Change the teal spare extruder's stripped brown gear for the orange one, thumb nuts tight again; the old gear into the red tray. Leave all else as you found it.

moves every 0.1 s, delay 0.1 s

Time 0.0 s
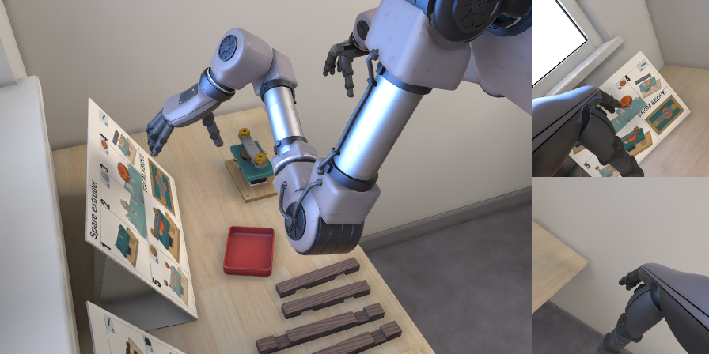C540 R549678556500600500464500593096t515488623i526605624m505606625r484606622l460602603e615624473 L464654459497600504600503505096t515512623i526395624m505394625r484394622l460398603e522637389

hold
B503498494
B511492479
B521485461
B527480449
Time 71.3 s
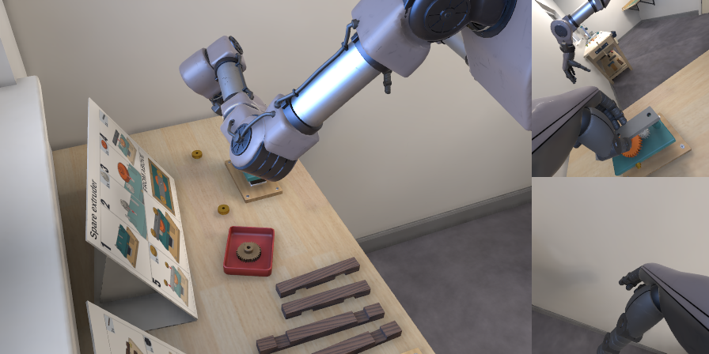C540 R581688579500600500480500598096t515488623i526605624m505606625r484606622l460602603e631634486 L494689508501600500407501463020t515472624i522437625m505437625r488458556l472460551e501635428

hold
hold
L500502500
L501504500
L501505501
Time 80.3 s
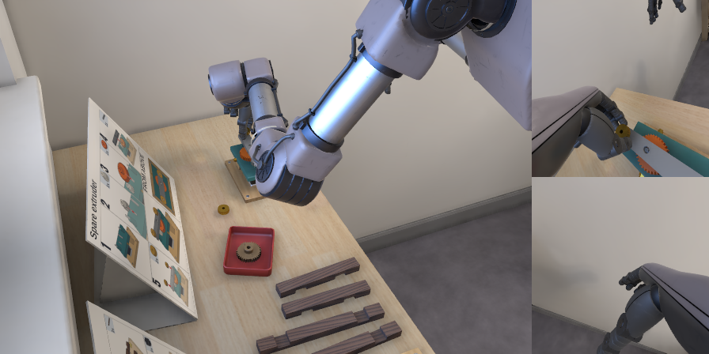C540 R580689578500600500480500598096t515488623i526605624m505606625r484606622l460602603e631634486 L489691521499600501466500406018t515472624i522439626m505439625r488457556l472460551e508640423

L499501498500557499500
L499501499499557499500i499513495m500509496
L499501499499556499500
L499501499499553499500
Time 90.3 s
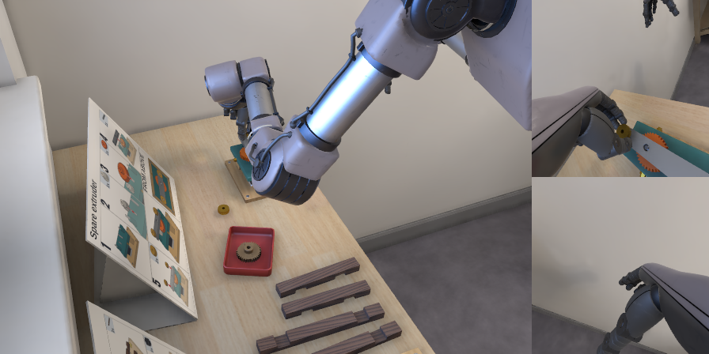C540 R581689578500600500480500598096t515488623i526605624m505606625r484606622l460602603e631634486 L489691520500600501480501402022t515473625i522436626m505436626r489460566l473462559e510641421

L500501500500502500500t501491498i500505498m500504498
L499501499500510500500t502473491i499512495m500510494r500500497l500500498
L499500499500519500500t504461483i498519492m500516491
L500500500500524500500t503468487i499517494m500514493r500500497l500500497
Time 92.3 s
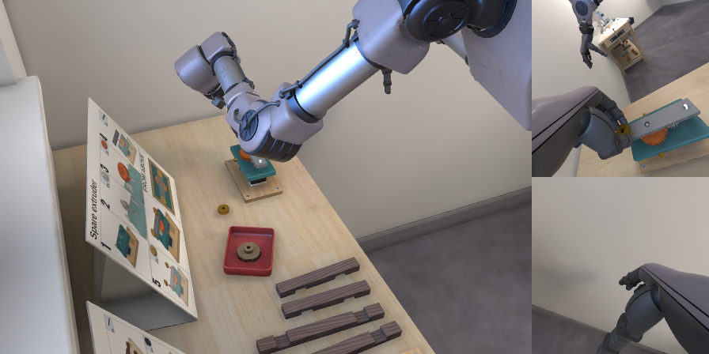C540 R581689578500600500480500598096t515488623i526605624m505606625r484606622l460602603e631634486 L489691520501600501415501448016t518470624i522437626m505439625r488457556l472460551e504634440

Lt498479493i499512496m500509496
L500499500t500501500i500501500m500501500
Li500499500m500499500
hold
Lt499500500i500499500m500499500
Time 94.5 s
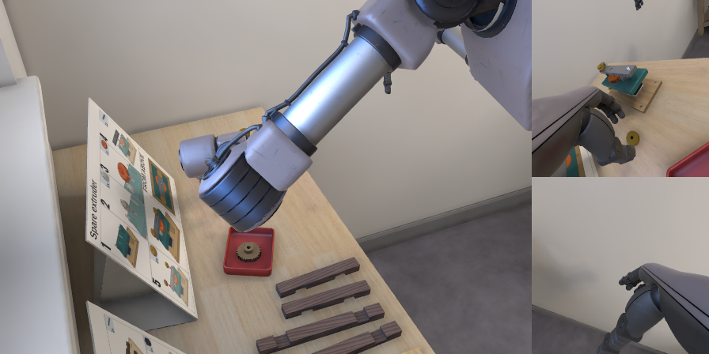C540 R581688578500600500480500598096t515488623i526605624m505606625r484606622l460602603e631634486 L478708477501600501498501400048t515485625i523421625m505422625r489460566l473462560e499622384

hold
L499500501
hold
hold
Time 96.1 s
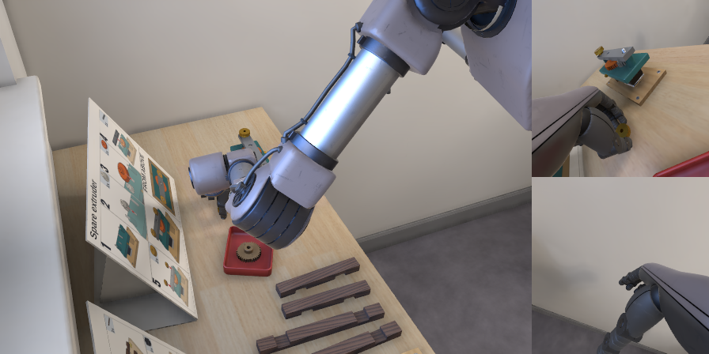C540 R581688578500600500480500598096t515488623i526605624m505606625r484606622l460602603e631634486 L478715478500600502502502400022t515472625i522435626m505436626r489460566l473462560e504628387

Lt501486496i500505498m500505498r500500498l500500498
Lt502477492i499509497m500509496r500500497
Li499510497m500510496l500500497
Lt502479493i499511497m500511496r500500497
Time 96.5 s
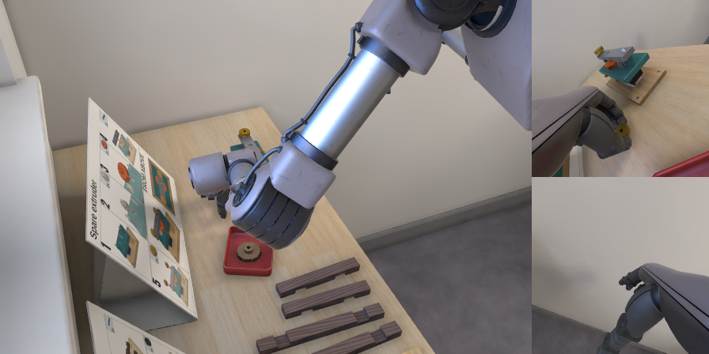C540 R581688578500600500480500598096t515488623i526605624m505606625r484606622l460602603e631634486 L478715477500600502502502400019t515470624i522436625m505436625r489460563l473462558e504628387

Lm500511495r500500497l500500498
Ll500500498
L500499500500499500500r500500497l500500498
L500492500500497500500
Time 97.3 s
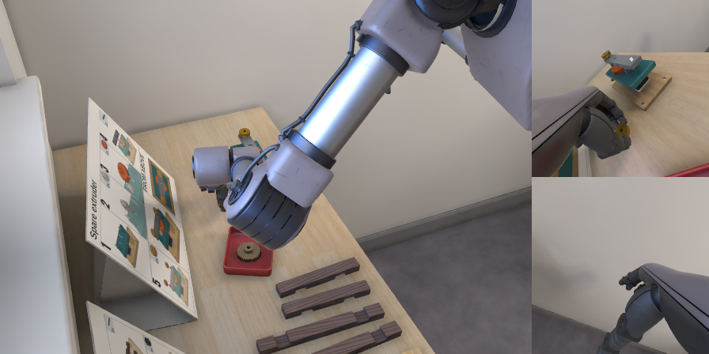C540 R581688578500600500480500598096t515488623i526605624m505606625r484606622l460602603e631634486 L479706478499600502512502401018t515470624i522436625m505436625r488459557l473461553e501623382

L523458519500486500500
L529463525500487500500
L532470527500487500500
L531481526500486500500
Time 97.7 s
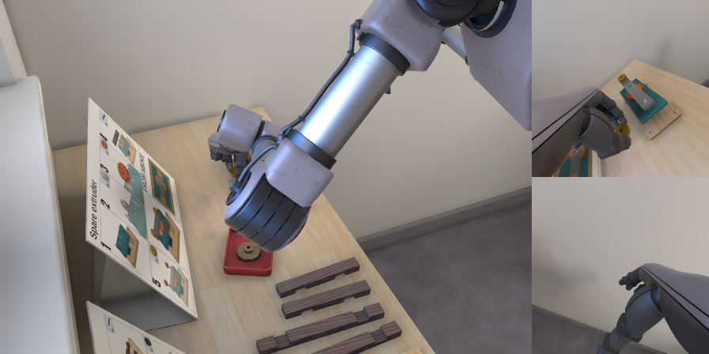C540 R580689578500600500480500598096t515488623i526605624m505606625r484606622l460602603e631634486 L487691485499600501529501404018t515470624i522436625m505436625r488458556l472460551e504625382

L527492522500486500500
L519502516500487500500
L510509509500489500500
L504509503
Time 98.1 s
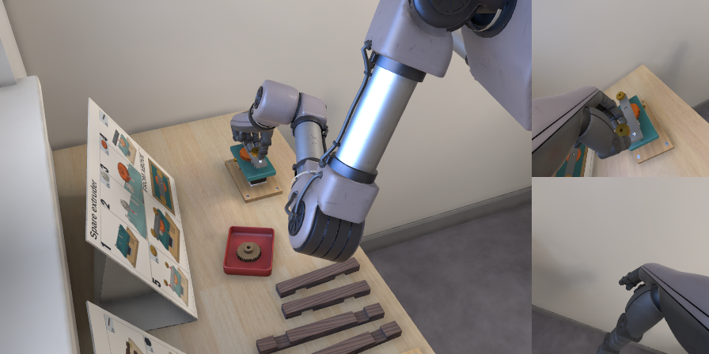C540 R581688579500600500480500598096t515488623i526605624m505606625r484606622l460602603e631634486 L498686495499600502547502412018t515470624i522436625m505436625r488458556l472460551e526643392

L501504500500498500500
L500500500
hold
L500501500t504480493i499511496r500499499l500499500
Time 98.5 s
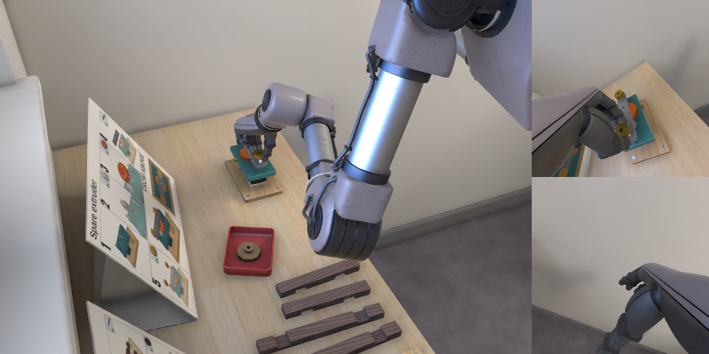C540 R580688578500600500480500598096t515488623i526605624m505606625r484606622l460602603e631634486 L499688495499600502552502415018t515470624i522436625m505436625r488458556l472460551e531645394

L500503500
L501505499
L501505500
L500503500500504500500
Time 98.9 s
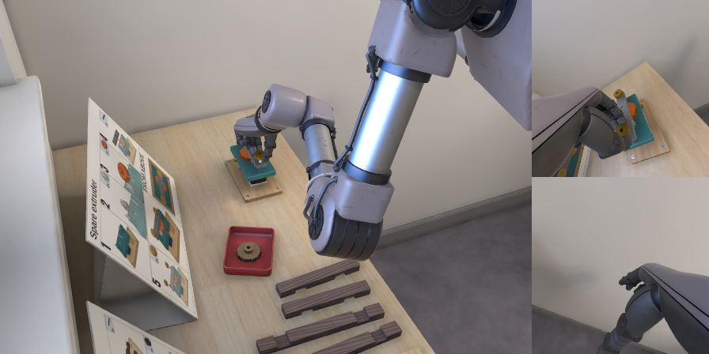C540 R581688579500600500480500598096t515488623i526605624m505606625r484606622l460602603e631634486 L499690495499600501552502415018t516470624i522436625m505436625r488457555l472459551e532646394

L500502500499522500500
L500501499499543500500
L499501498500553500500t500480493i499510497
L499501498500555499500
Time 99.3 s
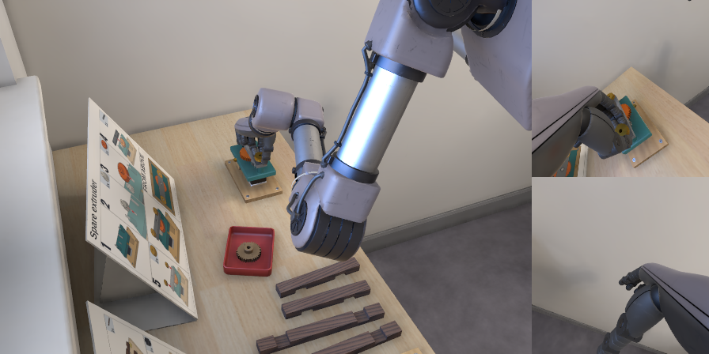C540 R581688578500600500480500598096t515488623i526605624m505606625r484606622l460602603e631634486 L499691495499600501523501403018t518470624i522437625m505437624r488457555l472459551e521640391

L499501499500555499500
L498501499499556499500
L498501499499555499500
L498501500500556499500
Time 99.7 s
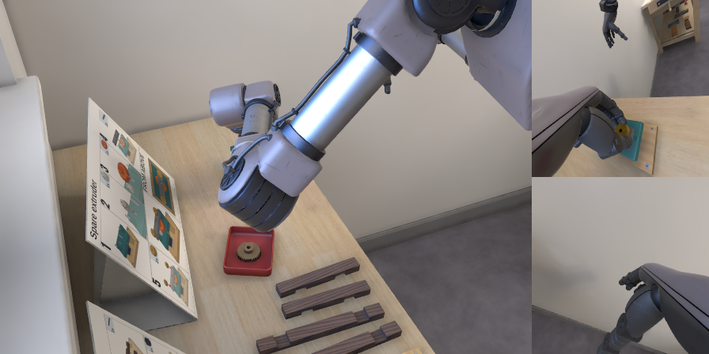C540 R580689578500600500480500598096t515488623i526605624m505606625r484606622l460602603e631634486 L499691495499600501448500415018t517470624i522437625m505437624r488457555l472459551e498628397

L498501500500557499500
L498500501499554499500
L499498501499535499500
L499497501499513500500t499481494
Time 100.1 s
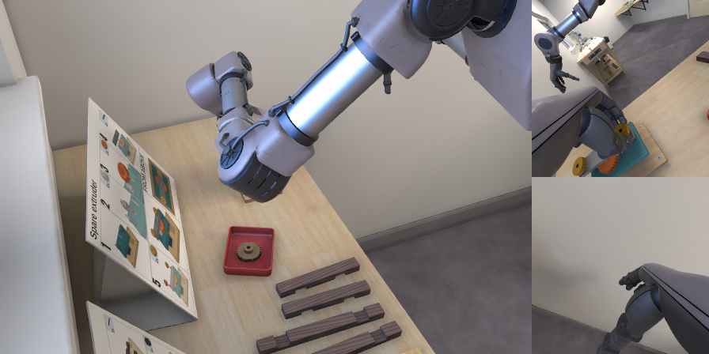C540 R581689578500600500480500598096t515488623i526605624m505606625r484606622l460602603e631634486 L499691495501600501403501477018t517469624i522437625m505436624r488457555l472459551e499633416

L499497501
L500497501
hold
hold
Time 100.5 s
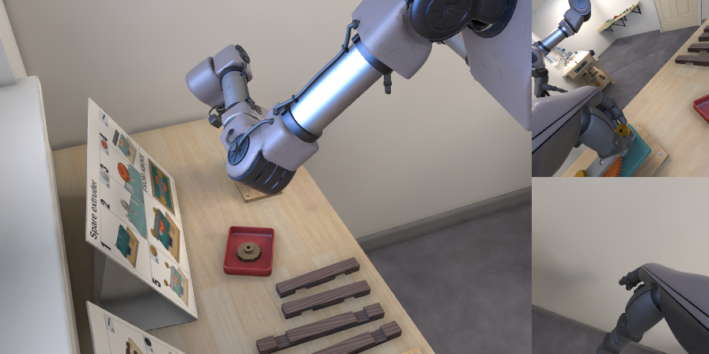C540 R581689578500600500480500598096t515488623i526605624m505606625r484606622l460602603e631634486 L499690495501600500401501488018t516470624i522437625m505436625r488457555l472459551e500634420

L499498501t500485495i499508498m500508497
L499499501t500495499i500503499m500503499
Lt500501500i500499500m500499500
L498499501
L493499500m500499500
L489499497t500501500i500500499
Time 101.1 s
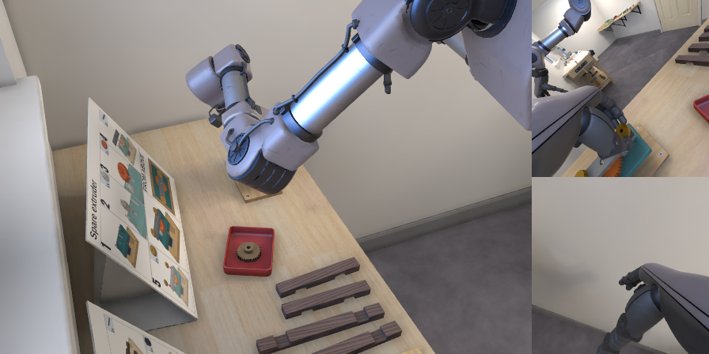C540 R581688578500600500480500598096t515488623i526605624m505606625r484606622l460602603e631634486 L498690495501600500401501488022t516471624i522434625m505434625r488457555l472459551e500634421

L488499484t500503500i500499499m500499499
L493500474t500504500i500501499m500500498
L513501482499495500500
L533501503500490500500t500502500m500508497
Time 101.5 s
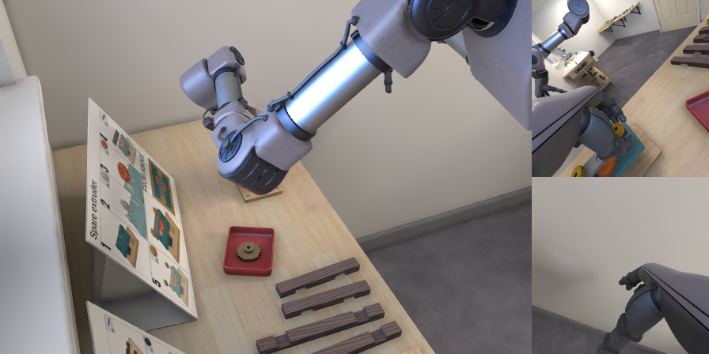C540 R581688579500600500480500598096t515488623i526605624m505606625r484606622l460602603e631634486 L496690490501600501401501489031t516474624i522432625m505423627r488457555l472459551e496630415

L525501520500492500500m500503500r500501503l500501502
L503500524t499501500i500499500m500501501r500501505l501502505
L493499527500499500500m500499501r500501505l501502505
L494499530501499500500t493501500r500501505l500501504
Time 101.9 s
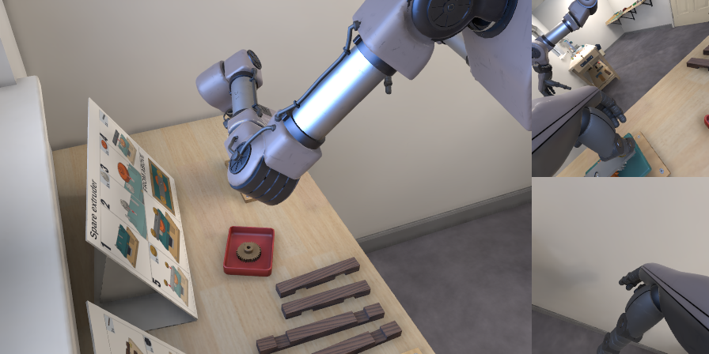C540 R580689578500600500480500598096t515488623i526605624m505606625r484606622l460602603e631634486 L503690495501600499402500478032t523478625i522431625m505431625r488458559l473461555e502636419

L481499521501495499500r500501503
L466499501500491500500t495491499r500501502
L474499481500492501500t499497500r500501502l500501501
L500500472t500499500r500501502l500501502
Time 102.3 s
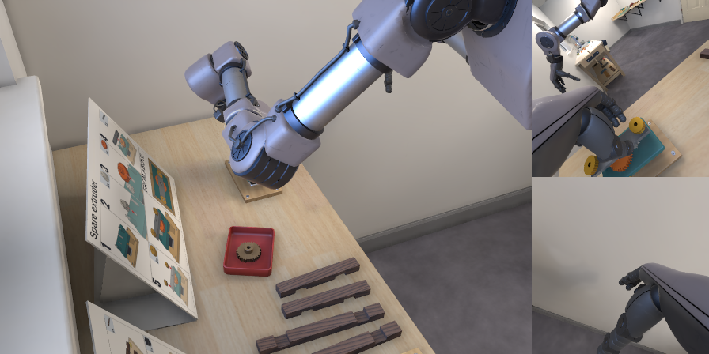C540 R581688579500600500480500598096t515488623i526605624m505606625r484606622l460602603e631634486 L495690501501600500404501472032t515477624i523431625m505430625r489459563l473462557e500634423

L512502464i500502500r500500502
L509503460499500500500i499507499
L518501485499495500500i500505500m500505499
L532501512500490499500i500501500m500509498
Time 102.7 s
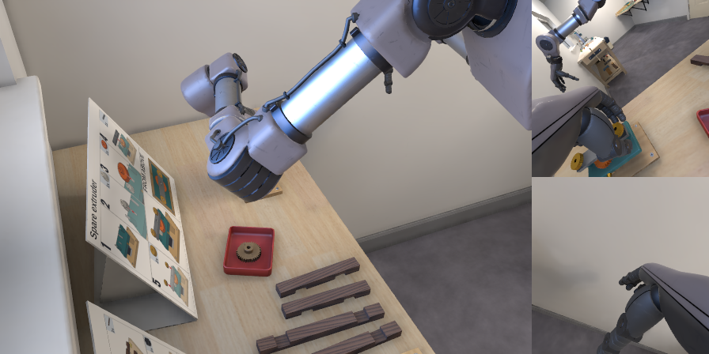C540 R580689578500600500480500598096t515488623i526605624m505606625r484606622l460602603e631634486 L497690488500600500406500467033t515476624i523430625m505426626r489460565l473463559e494627406

L522500525500492499500m500503499
L498500524500497500500i500499500m500501500
L487499525m500499500r500500501
L488499528
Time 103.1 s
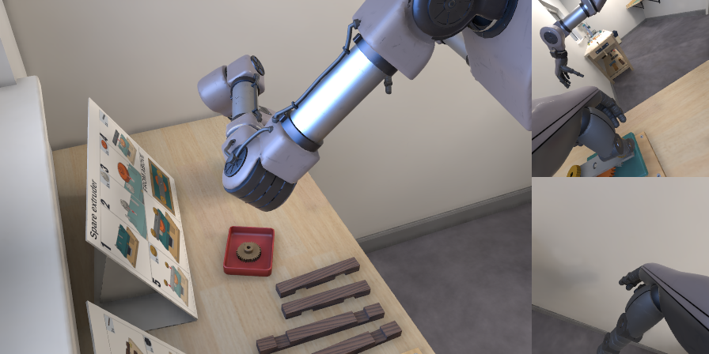C540 R581689578500600500480500598096t515488623i526605624m505606625r484606622l460602603e631634486 L504690495501600499409501458031t521476625i522431625m505431625r489460565l473463559e499633411

L478499516501495500500
L466500494500490500500t496492499
L479500476500492500500t499498500
L506499473t501500500
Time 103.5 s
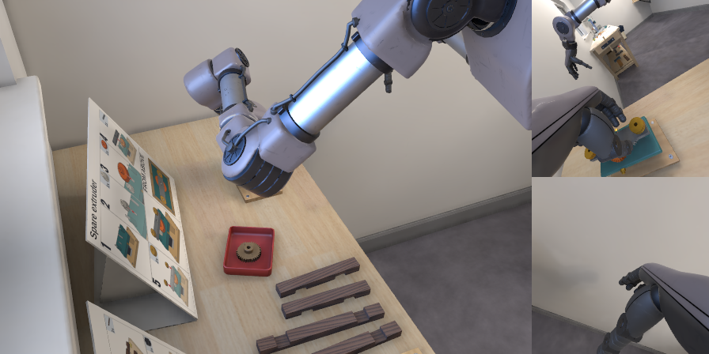C540 R580689578500600500480500598096t515488623i526605624m505606625r484606622l460602603e631634486 L492690499501600500413501450030t514476624i523430625m505430625r489460566l473463559e494629413

L519502467500500500500
L517503463499500500500i499507499
L522501488499495500500i499506499
L529501518500491500500i500501500m500509499
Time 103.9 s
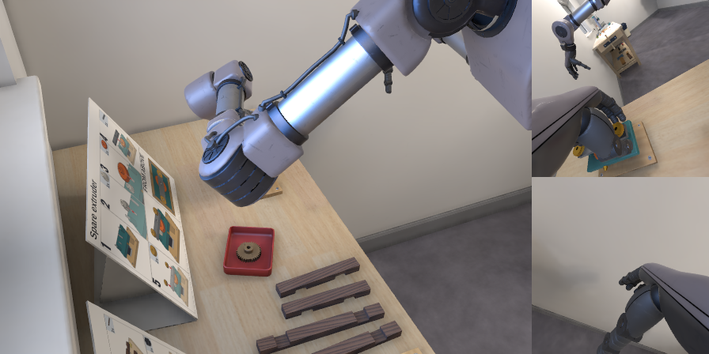C540 R581689579500600500480500598096t515488623i526605624m505606625r484606622l460602603e631634486 L498690489501600501414501448035t515476624i523429625m505423626r489460566l473463559e491623402

L517500530500492500500m500503500
L493500523500497500500
L482499522m500499500
L482499525501500501500t493500500
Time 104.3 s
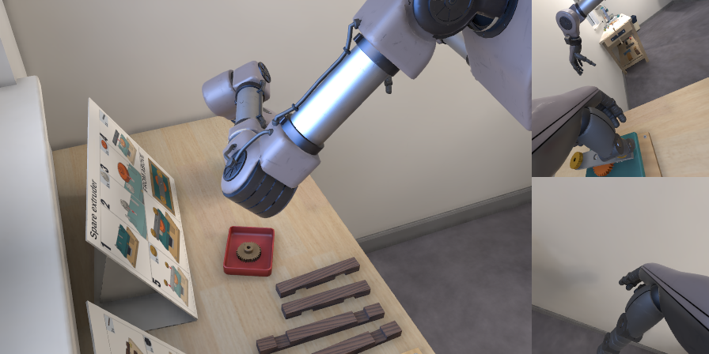C540 R581689578500600500480500598096t515488623i526605624m505606625r484606622l460602603e631634486 L504691496501600500420501440030t522476625i522431625m505431625r489460566l473463559e499632406

L475498511501495500500t492494499
L468499487501490500500t495491499
L483500472500492500500t499497500
L511500475t500499500
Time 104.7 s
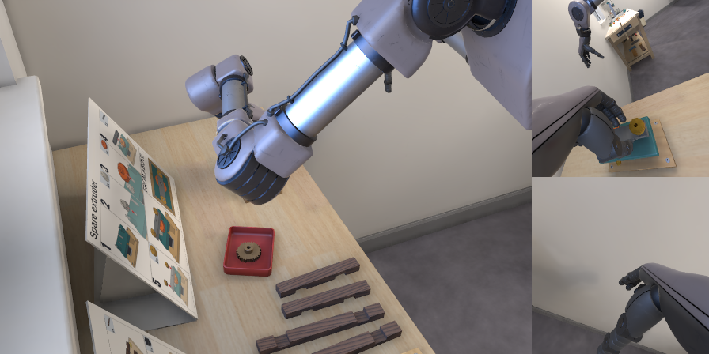C540 R580689578500600500480500598096t515488623i526605624m505606625r484606622l460602603e631634486 L492690497500600501426501433031t514476624i523430625m505430625r489460566l473463559e492625405

L526502472t501501500
L524503468499500500500t501501500i499507499
L523502494499495500500i500505499m500505499
L524501524500490500500i500501500m500508498
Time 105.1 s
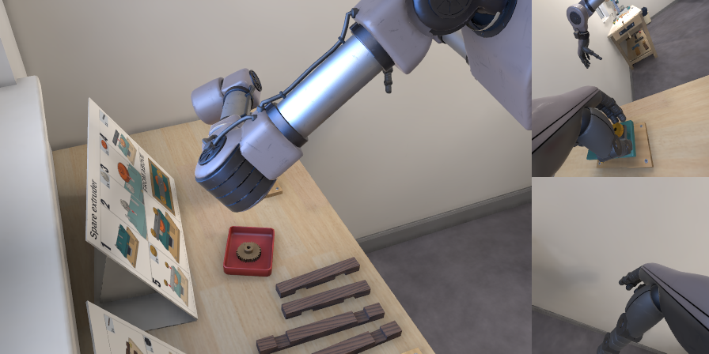C540 R581689579500600500480500598096t515488623i526605624m505606625r484606622l460602603e631634486 L500690489501600501427501432035t514476624i523430626m505423627r489460566l473463559e491621397

L510500532500492500500
L488499522i500499500m500501500
L477499517m500499501
L477499520501500501500
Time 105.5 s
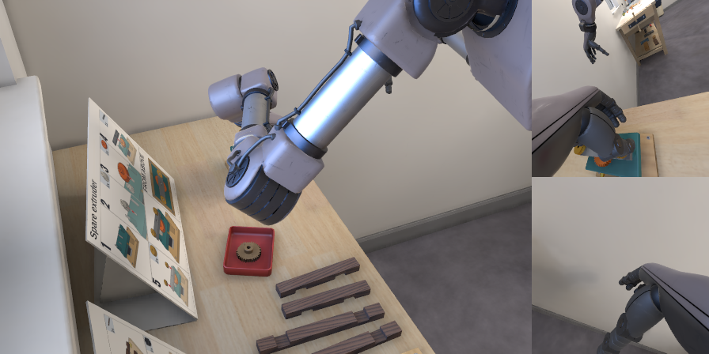C540 R581689578500600500480500598096t515488623i526605624m505606625r484606622l460602603e631634486 L504691497501600500434501425031t521477625i522431625m505431625r489460566l473463559e500631402

L473498506502495500500
L471499480501490500500t495491498
L489500470500492500500t499497499
L517500479t501500500
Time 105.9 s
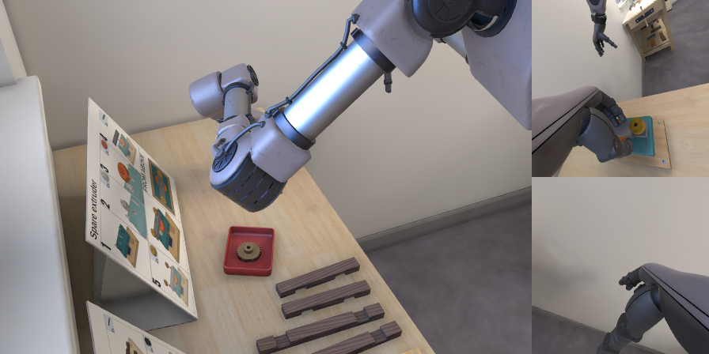C540 R580689578500600500480500598096t515488623i526605624m505606625r484606622l460602603e631634486 L491690495500600501441501419030t513475624i523430625m505430626r489460566l473463559e492623399

L533502479
L532504473499500500500i499506499
L524503498499495500500
L518502528499491500500i500501500m500508498
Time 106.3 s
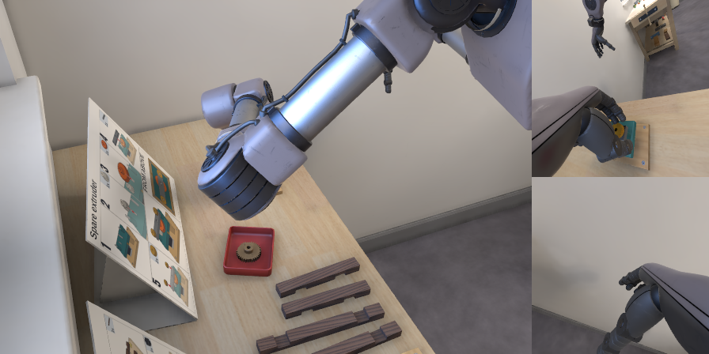C540 R581689578500600500480500598096t515488623i526605624m505606625r484606622l460602603e631634486 L502690488500600501443501418033t515476624i523430625m505426627r489460566l473463559e496624392

L504500533500492500500
L485499519m500501499
L474499512
L473499516501500501500t493499500m500499500
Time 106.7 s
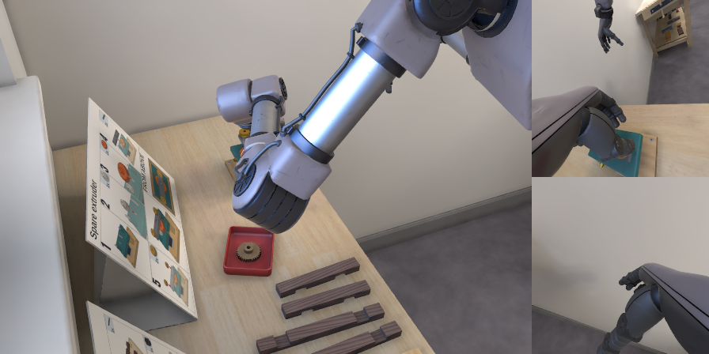C540 R581689578500600500480500598096t515488623i526605624m505606625r484606622l460602603e631634486 L503691498501600501451501413031t521477625i522431625m505431625r489460566l473463559e502632398

L472498500501495500500t493493499
L476499475500490500500t495491498
L496501469t499498499
L522500483501497500500t501500500
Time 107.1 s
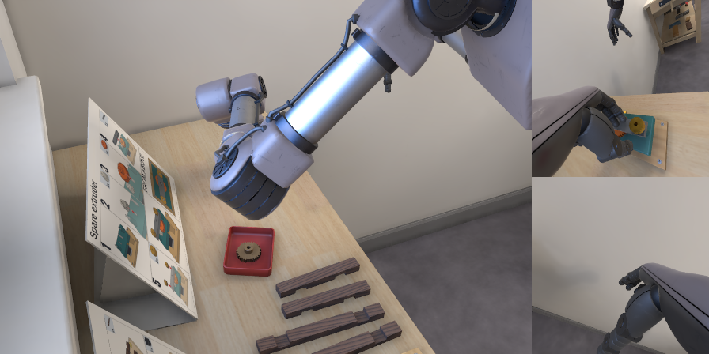C540 R580689578500600500480500598096t515488623i526605624m505606625r484606622l460602603e631634486 L491690494500600500459500409030t514475624i523430625m505430625r489460566l473463559e493622394

L536501486t502501501
L536503480499500499500
L523503503499496500500i500504499
L512502531499491500500i500501500m500508499
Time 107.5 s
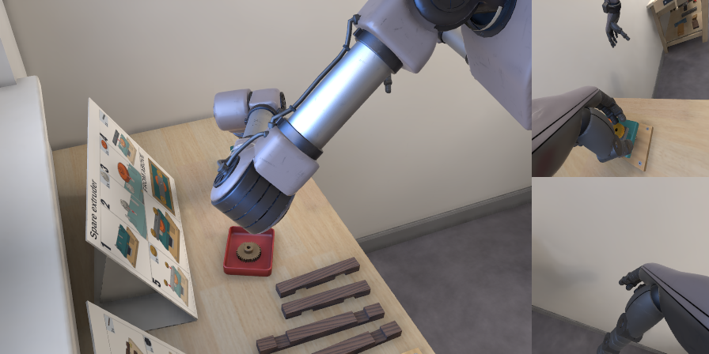C540 R581689578500600500480500598096t515488623i526605624m505606625r484606622l460602603e631634486 L503690489500600501461501408033t515476625i523430625m505426626r489460566l473463559e502628389

L498500533500492499500
L481499515i500499500m500501500
L472500507m500499500
L471499510500499502500t493501500
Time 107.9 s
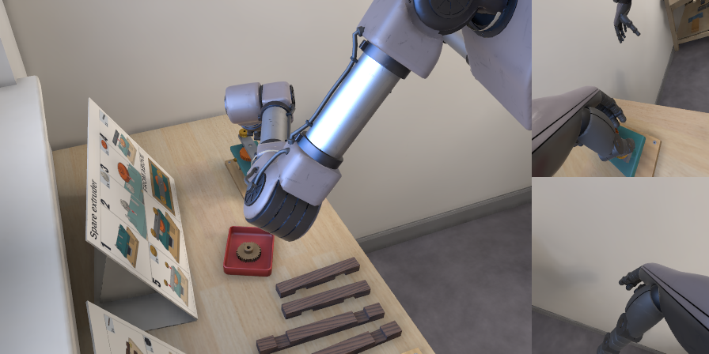C540 R581688579500600500480500598096t515488623i526605624m505606625r484606622l460602603e631634486 L502691499502600501470501405030t522476625i522431625m505431625r489460566l473463559e506634396

L472498494501495502500t491495499
L479498472501490501500t492489498
L503501470t498496499
L523500490t500499500
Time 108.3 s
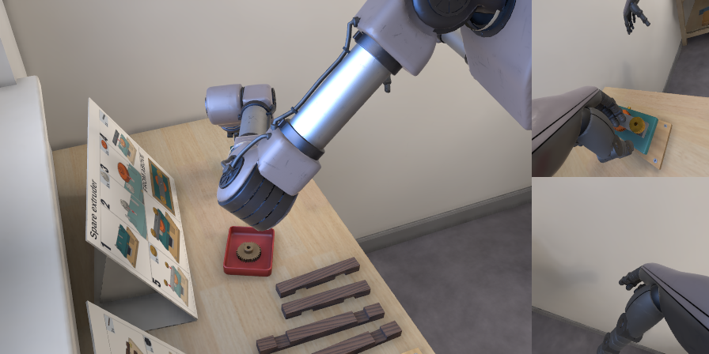C540 R580688579500600500480500598096t515488623i526605624m505606625r484606622l460602603e631634486 L492690495500600501478501403032t515477624i523430625m505430625r489460566l473463559e497626392

L526500507t502501500
L522502509i500504500
L506501507i500505500
L499499505500500500500i500501500
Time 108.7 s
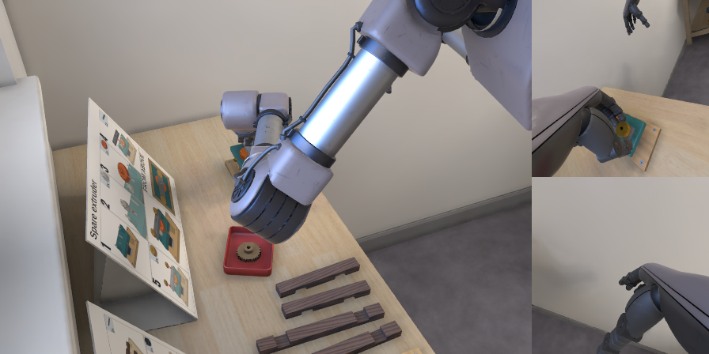C540 R581689578500600500480500598096t515488623i526605624m505606625r484606622l460602603e631634486 L499691494500600501480501402031t515476624i523429625m505430625r489460566l473463559e504630391

L500500500
hold
Li500502500m500502500
L500501501t500496500i500505500m500505500
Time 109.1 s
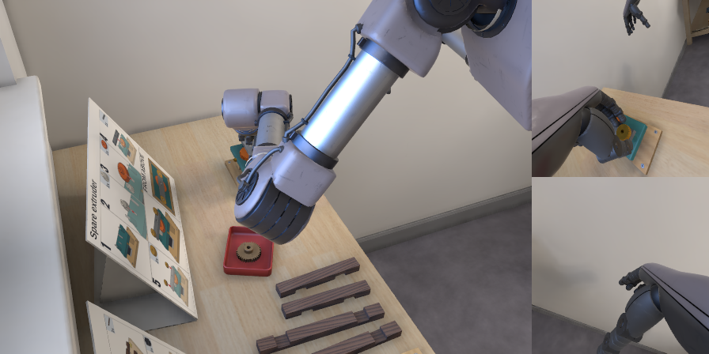C540 R581688579500600500480500598096t515488623i526605624m505606625r484606622l460602603e631634486 L499690495500600501480501402031t515476624i522431625m505430625r489460566l473463559e505631392

Lm500505500
L500501500i500505500m500505500
Lt500502500i500505500m500505500
Li500505500m500505500
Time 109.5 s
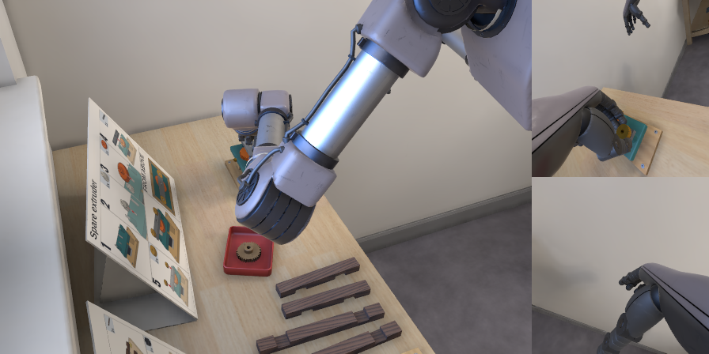C540 R581688578500600500480500598096t515488623i526605624m505606625r484606622l460602603e631634486 L499691495500600501480501402022t515474624i522436626m505436625r489460566l473463559e505632392

L500500500500502500500t500499500i500501500m500501500
L500500499500511500500t501483496i499508497m500507496r500500498l500500499
L499500499500520500500t503468489i499515494m500514493r500500497l500500498
L499500500500525500500t505460482i498521491m500520490r500500497l500500497
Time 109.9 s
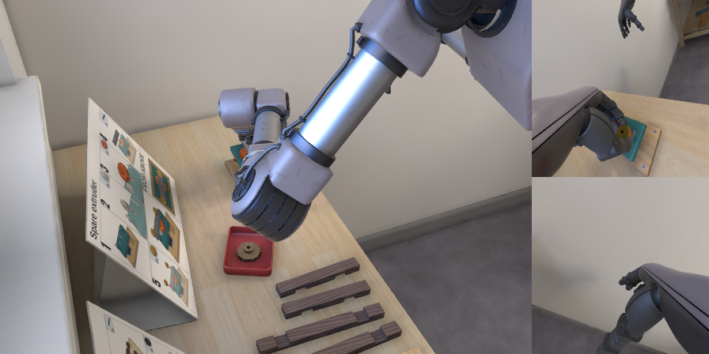C540 R581688579500600500480500598096t515488623i526605624m505606625r484606622l460602603e631634486 L499691495500600501466501406018t516471624i522438625m505438625r489460564l473463558e501629393

L500500500500526499500t504462482m500519490r500500497
L500500500500526499500t502461481i498523490m500519490r500500497l500500498
L500500499500527500500r500500497l500500498
L501500499499527500500r500500497l500500498
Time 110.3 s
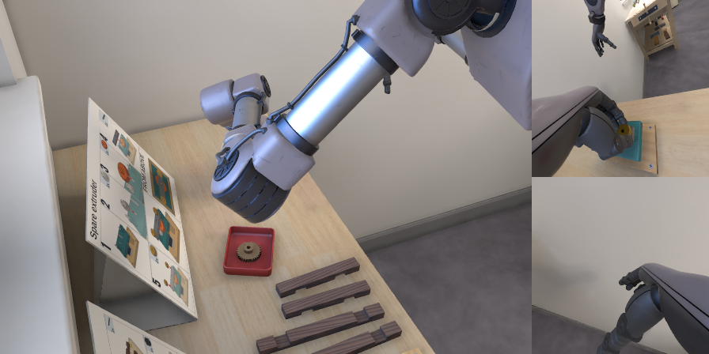C540 R580688579500600500480500598096t515488623i526605624m505606625r484606622l460602603e631634486 L499691495500600502438501422016t518470624i522438625m505439624r489460561l473463556e497627398

L500500499499525500500
L500500499500520499500t500462481r500499497l500499498
L501500499500514499500
L501500499499510500500
